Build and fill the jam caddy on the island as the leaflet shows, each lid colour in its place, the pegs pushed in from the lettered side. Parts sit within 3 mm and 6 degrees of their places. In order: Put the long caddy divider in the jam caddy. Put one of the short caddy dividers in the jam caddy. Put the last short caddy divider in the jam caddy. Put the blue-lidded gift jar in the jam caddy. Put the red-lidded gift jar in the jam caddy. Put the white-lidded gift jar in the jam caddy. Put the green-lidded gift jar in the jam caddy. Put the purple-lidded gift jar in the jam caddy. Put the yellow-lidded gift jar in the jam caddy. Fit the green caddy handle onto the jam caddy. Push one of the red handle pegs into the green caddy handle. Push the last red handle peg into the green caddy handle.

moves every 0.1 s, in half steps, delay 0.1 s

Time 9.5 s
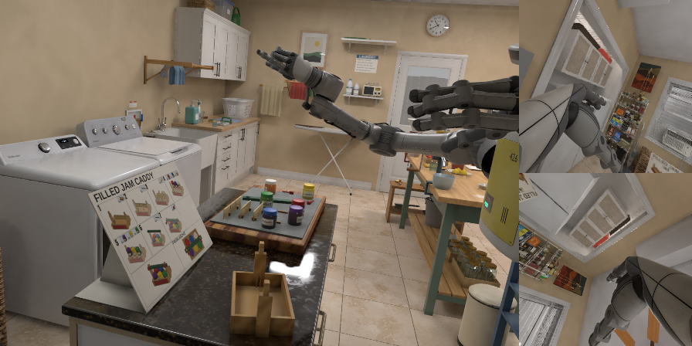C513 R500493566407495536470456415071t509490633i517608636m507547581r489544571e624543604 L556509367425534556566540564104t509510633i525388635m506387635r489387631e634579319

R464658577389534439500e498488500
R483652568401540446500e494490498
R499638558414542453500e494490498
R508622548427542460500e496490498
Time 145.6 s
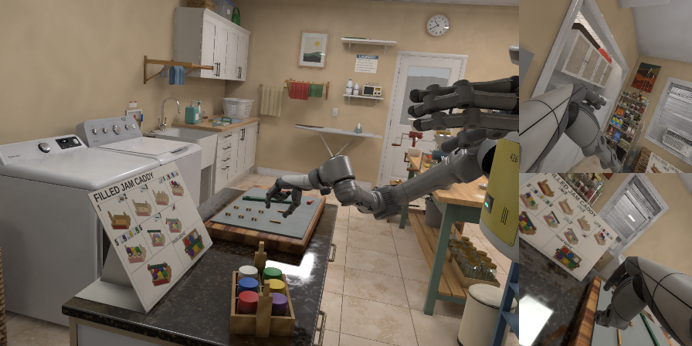C513 R524598543470593519413465533026t514521634i516580635m507547581r490544571e625597576 L556509367425534556566540564104t509510633i525388635m506387635r489387631e633578319

R506506604480534506500e530504520
R506508604482534503500e523502514
R506508604484536501500e517500511
R506510604484536499500e511498509
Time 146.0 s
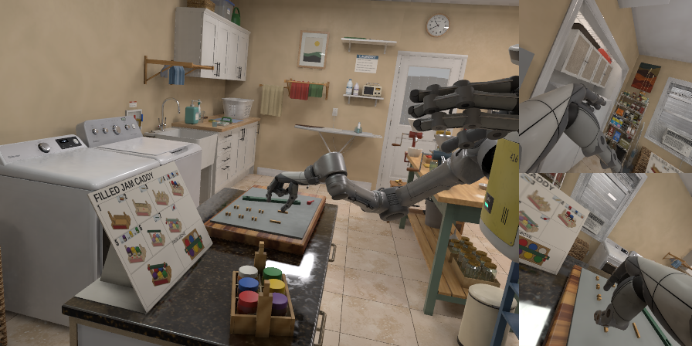C513 R525600564470595513425468558026t514521634i516580635m507547581r490544571e631598580 L556509367425534556566540564104t509510633i525388635m506387635r489387631e633579319

R506510604482534501500e507496509
R506508604482534501500e505496508
R506508604484536501500e498492506
R506510604486536501500e495490506
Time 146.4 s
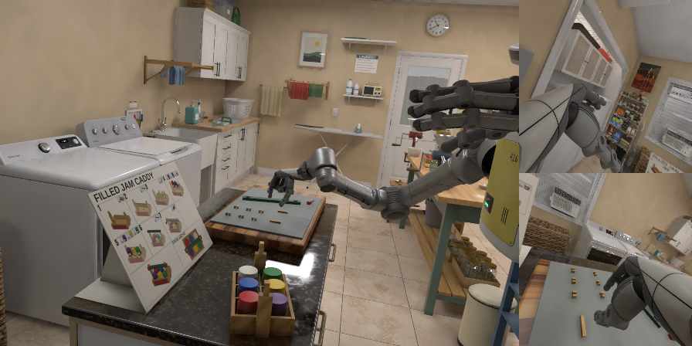C513 R526602587473596507444479580026t514521634i516580635m507547581r490544571e633597582 L556509367425534556566540564104t509510633i525388635m506387635r489387631e633579319

R505510606486536501500e491488507
R505510606486536501500e485484507
R507510606486538501500e480482506
R507512606488538501500e476478504
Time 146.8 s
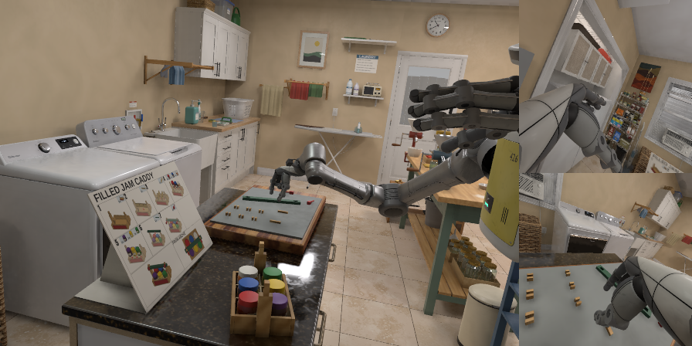C513 R526605606474597503463487592026t514521634i516580635m507547581r490544571e631594584 L556509367425534556566540564104t509510633i525388635m506387635r489387631e633579319

R506512604488538501500e474474504
R504512602490536501500
R505514592490532501500
R504518576492526501500
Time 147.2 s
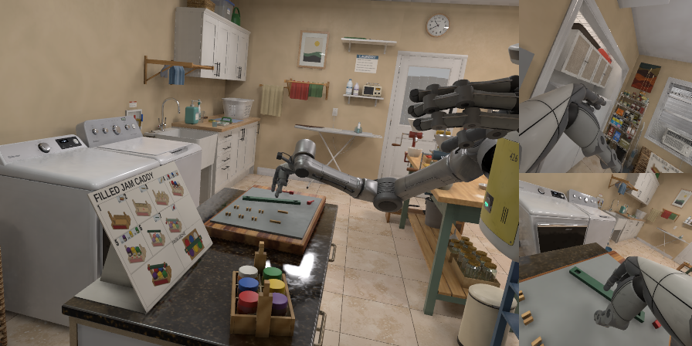C513 R527608627474597501488496599026t514521634i516580635m507547581r490544571e625589585 L556509367425534556566540564104t509510633i525388635m506387635r489387631e634579319

R504518554496520500500
R502518530498512500500
R501512512
hold
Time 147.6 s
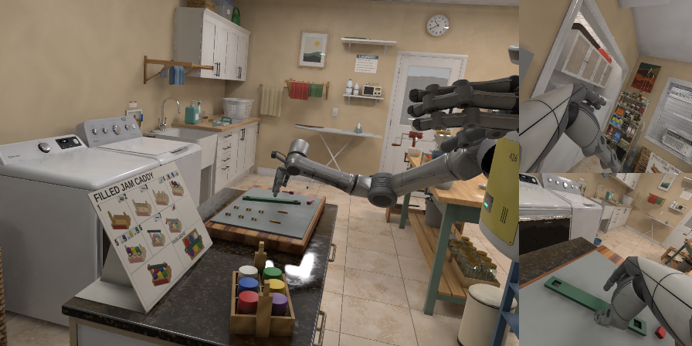C513 R527612637474597500501501600026t514521634i516580635m507547581r490544571e622586584 L556509367425534556566540564104t509510633i525388635m506387635r489387631e634579319

hold
hold
hold
hold
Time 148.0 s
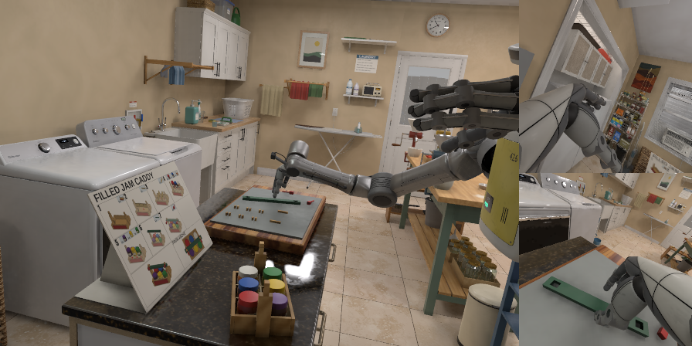C513 R527612637474597500501500600026t514521634i516580635m507547581r490544571e622587584 L556509367425534556566540564104t509510633i525388635m506387635r489387631e634579319

hold
R502498498
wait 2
R502502500
R498516500t501504500i500496500
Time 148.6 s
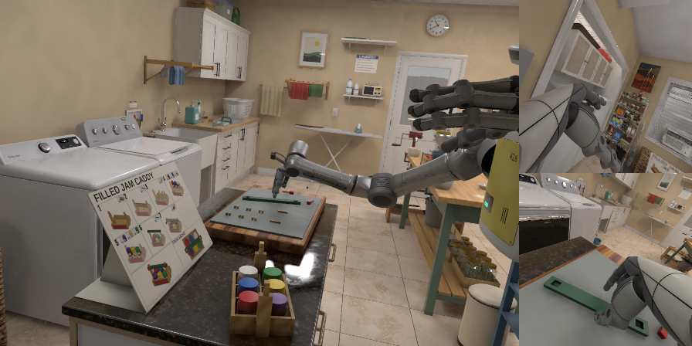C513 R527612637474597500501500600026t514521634i516580635m507547581r490544571e622587584 L556509367425534556566540564104t509510633i525388635m506387635r489387631e634579319

R494530500t501505500i500495500
R494532500i500495500
R496524500t501504500i500495500
R500512500t501503500i500495500
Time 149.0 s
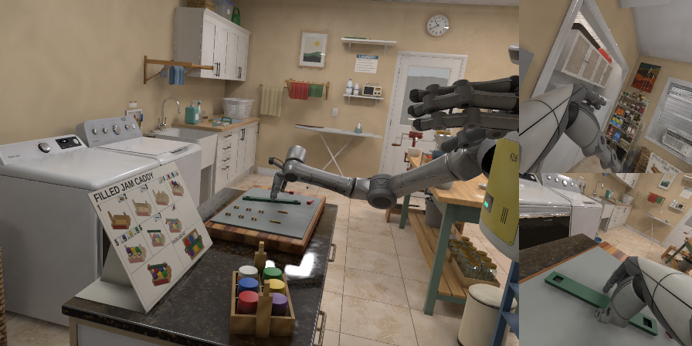C513 R526618637474597500501500600019t515526634i517575636m507547581r490544571e621588582 L556509367425534556566540564104t509510633i525388635m506387635r489387631e634579319

Rt501503500i500495500
Rt501504500i500495500
Ri500495500
R502500502t501504500i500494500
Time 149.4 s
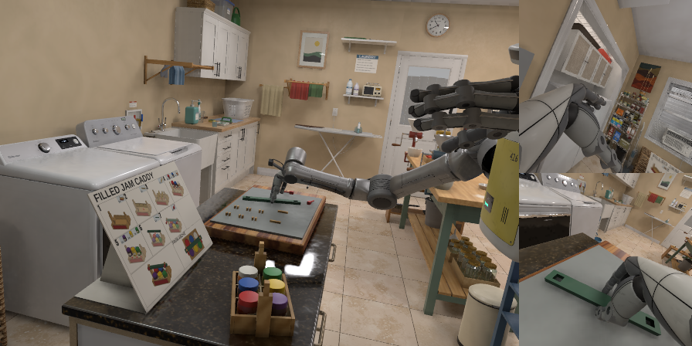C513 R526619637474597500501500600013t515529634i517570636m507547581r490544571e621588582 L556509367425534556566540564104t509510633i525388635m506387635r489387631e634579319

Rt499500500i500498500
Rt501508498i501491497m500500498r500500499
Rt502517495i503483494m500500496r500500497
R502498500t502524492i503478491
R502482500t502524492i503480492m500500497r500500497
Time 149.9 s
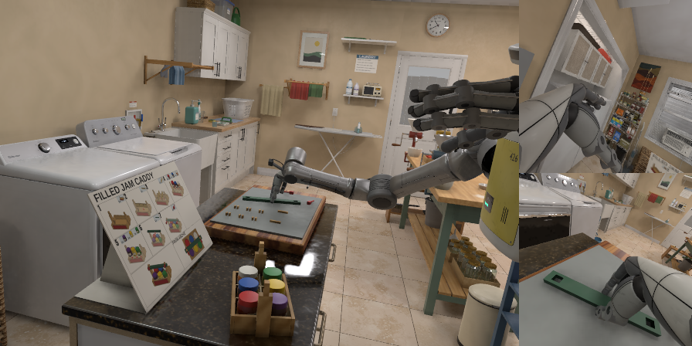C513 R526619637474597500501500600011t515530634i517567635m507547578r490544570e621588582 L556509367425534556566540564104t509510633i525388635m506387635r489387631e633579319

R502462496t501517495i502485495m500500497r500500497
R501438482500496500500t501510498i502491498m500500497r500500497e499484512
R501426462500490500500t500510498m500500497r500500497
R499432432500482500500t501511498i502489497m500500497r500500497
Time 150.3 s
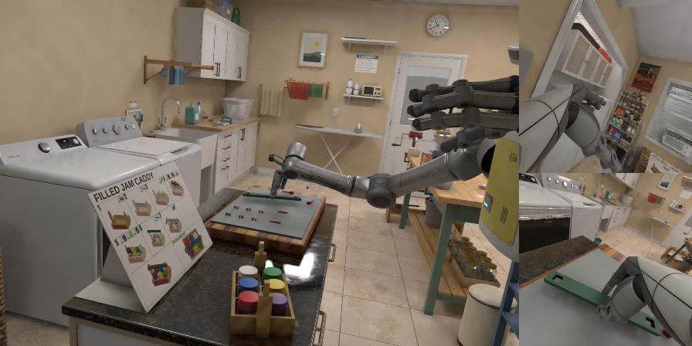C513 R525610635474597500499500600011t515530634i517568636m507547574r490544566e622586584 L556509367425534556566540564104t509510633i525388635m506387635r489387631e633579319

R494450406500474500500t501514496i502486495m500500497r500501497
R493470390500470500500t501516495i502484494m500500497r500501497
R493482384500468500500t501519495i502482494m500500497
R493488384500468498500t502521494i503480493m500500497r499501498e503520482
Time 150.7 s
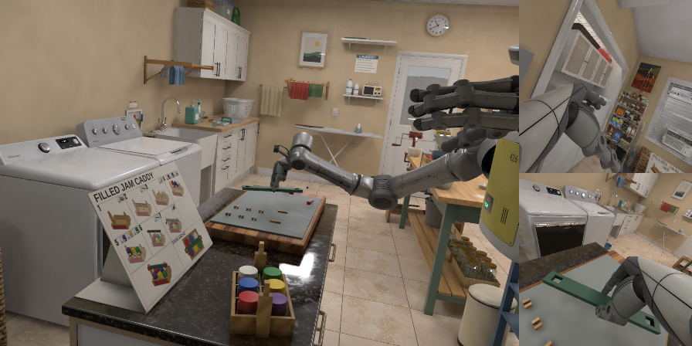C513 R524601612474596496478499598011t515530634i517567635m507547570r490545562e623591581 L556509367425534556566540564104t509510633i525388635m506387635r489387631e633579319

R493490384498468498500t502523493i503478492m500501498e499516482
R493490384498468500500t502523493m500501498r499501499e492516479
R492490382498468500500t502522493r500501499e490516475
R492490380498468500500t502522493i504478492
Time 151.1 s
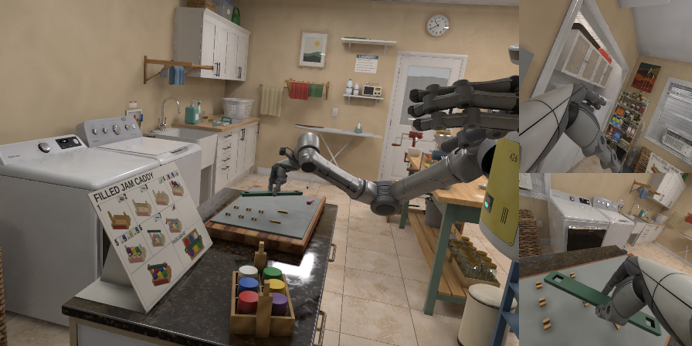C513 R522599592476597491460498592011t515531634i516567635m507548568r489546561e623594577 L556509367425534556566540564104t509510633i525388635m506387635r489387631e633579319

R492488382498468500500t502522493
R492490382498468498500t502523493
R493488384500468498500t502523493
R492488382500468500500t502522493e474502472
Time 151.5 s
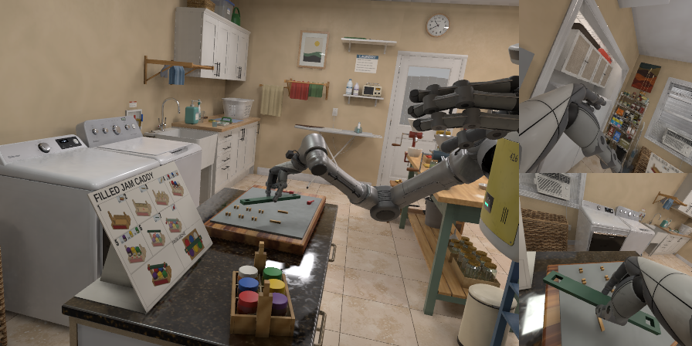C513 R521597567479597486441499581011t515531634i517567635m507548567r489546560e619597571 L556509367425534556566540564104t509510633i525388635m506387635r489387631e633579319

R493486384498468500500t501522493
R493488386498468500500t501520494i503480493
R493488384498468500500t501522493i503478492
R493488384498468500500t501519494i502481493
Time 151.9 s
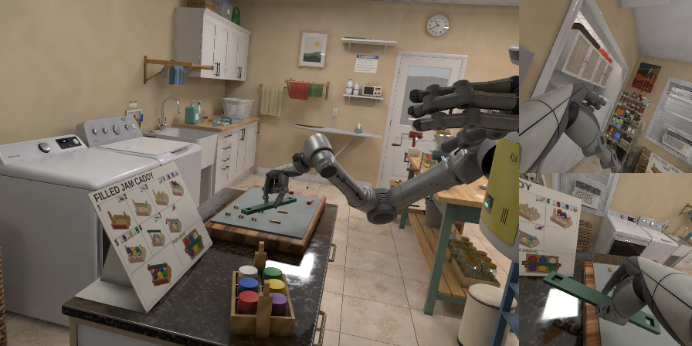C513 R519595543482597482425499566011t515531634i517567635m507548567r489546560e614597564 L556509367425534556566540564104t509510633i525388635m506387635r489387631e633578319

R493488384498468500500t501521493i503479492e467492463
R493486386498468500500t502522493i504478492
R493488388500470500500t501520494i503480493
R493488386498470500500t502522493i504478492
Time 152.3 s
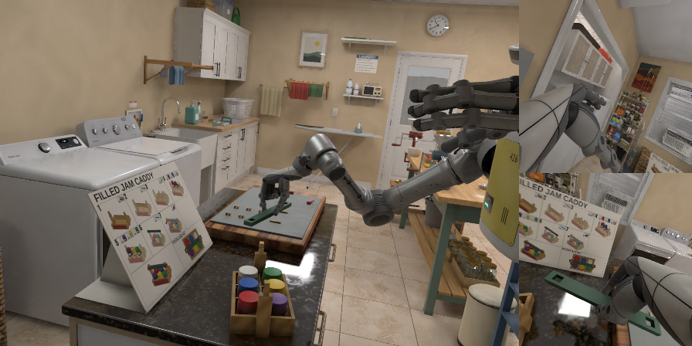C513 R517593519487597478412499548011t515531634i517567635m507548567r489546560e607596556 L556509367425534556566540564104t509510633i525388635m506387635r489387631e633578319

R493488386498468500500t502522493
R493486386498468502500t501520494i503480493e466482455
R493488386500470502500t501522493i503478492e464480455
R493488386498470502500t501522493e461468465
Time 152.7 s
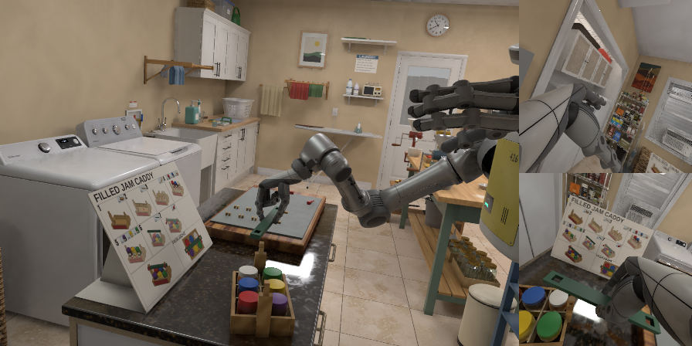C513 R515591495492597476404499527011t515531634i516567635m507548567r489546560e600592546 L556509367425534556566540564104t509510633i525388635m506387635r489387631e633578319

R495488386498470500500t501522493e460458471
R493492390498470500500t501522493e460450479
R494502396498472500500t501522493e462452481
R495520418498476502500t501522493e471462492
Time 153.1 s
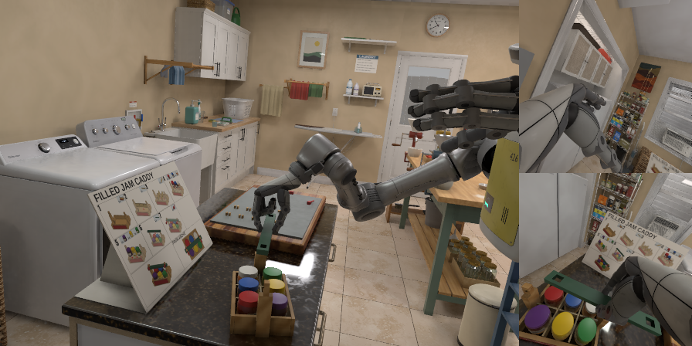C513 R514590471497597475400499506011t515531634i516567635m507548567r489546560e591583541 L556509367425534556566540564104t509510633i525388635m506387635r489387631e633578319

R497534442498484502500t501522493e486480495
R500536472498492500500t501522493
R501526492t501522493
R504514502t501522493
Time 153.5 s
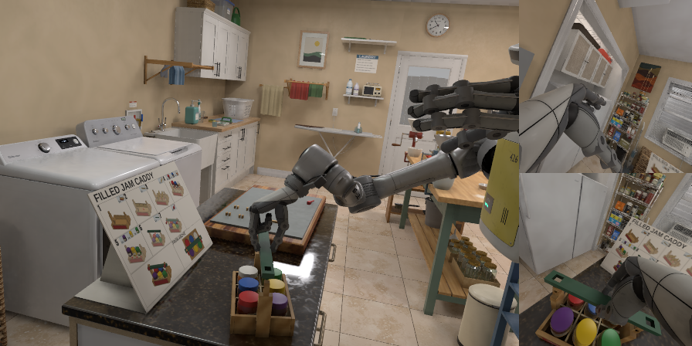C513 R513596460500597475400499496011t515531634i516567635m507548567r489546560e590581540 L556509367425534556566540564104t509510633i525388635m506387635r489387631e633578319

Rt500515496i503484495
Rt500510497i502490497r500501500
Rt500510497
Rt499510497
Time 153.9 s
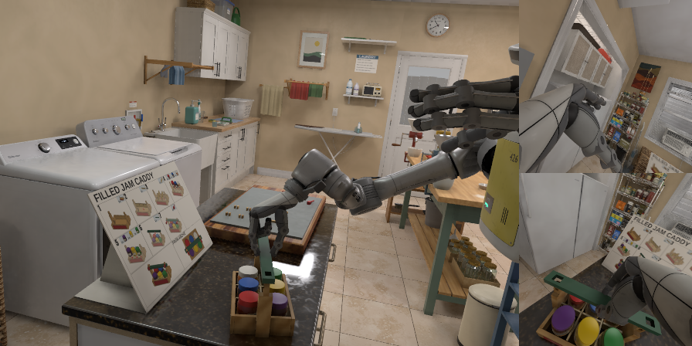C513 R513598460500597475400499496012t515530634i517568636m507548567r489547560e590582540 L556509367425534556566540564104t509510633i525388635m506387635r489387631e633578319

Rt499511497
Rt499511497
Rt500511497
R502498502t500511497
Rt500511498
Rt500511498
Rt500511498
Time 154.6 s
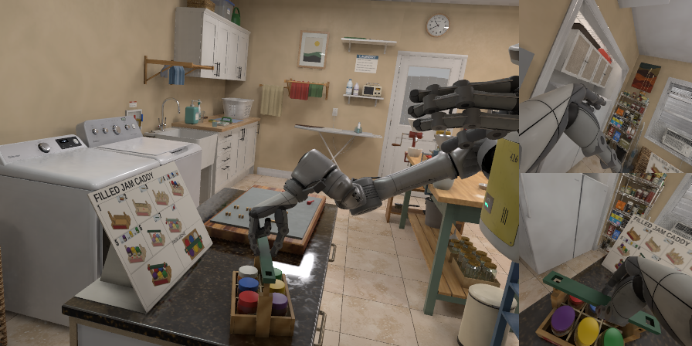C513 R513598460500597475400499496012t515530634i517567635m507548567r489547560e590582540 L556509367425534556566540564104t509510633i525388635m506387635r489387631e633578319

Rt500511497
Rt500511497
Rt500511497
R504496504t500511497
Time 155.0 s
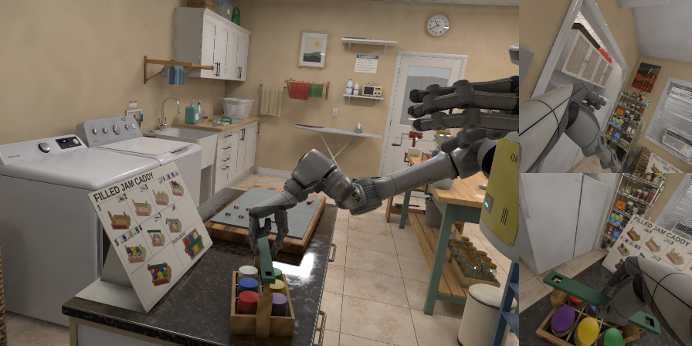C513 R513598460500597475400499496012t515530634i517567635m507548567r489547560e590582540 L556509367425534556566540564104t509510633i525388635m506387635r489387631e633578319

Rt500511497
Rt500511497
Rt500511497
Rt500511497
R502500502t500511497
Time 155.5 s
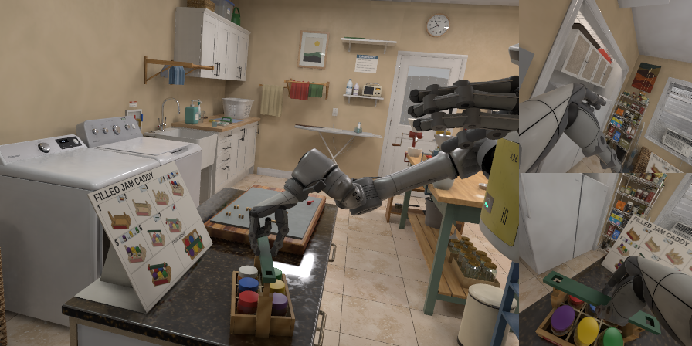C513 R513597461500597475400499496012t515530634i517567635m507548567r489547560e590582540 L556509367425534556566540564104t509510633i525388635m506387635r489387631e633578319

R502504500t500511497
R502508500500502498500t500511497
R502510502t500511497
R502512502500502498500t500511497
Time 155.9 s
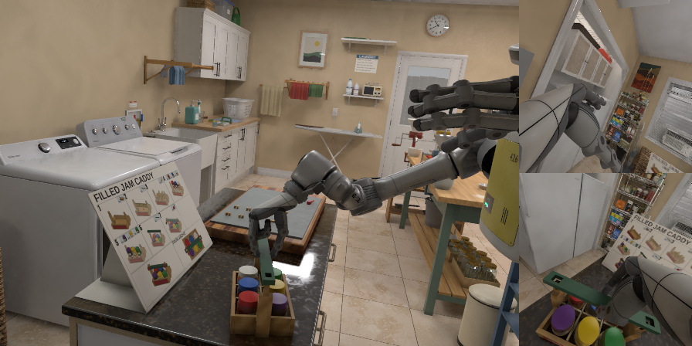C513 R513600460501597475400500497012t515530634i517567635m507548567r489547560e591583539 L556509367425534556566540564104t509510633i525388635m506387635r489387631e633578319

R502512502t500511497
R502508502t500511498
Rt500511498
Rt500511497
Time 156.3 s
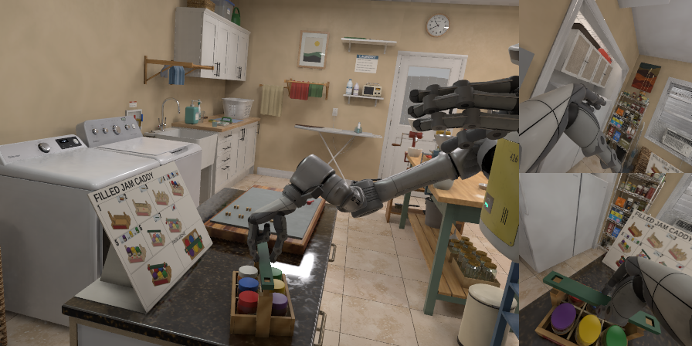C513 R513602460501597475400500498012t515530634i517567635m507548567r489547560e591584539 L556509367425534556566540564104t509510633i525388635m506387635r489387631e633578319

Rt500511497
Rt500511497
Rt500511497
Rt500511497
R502504502t500511497
R502516502t500511497
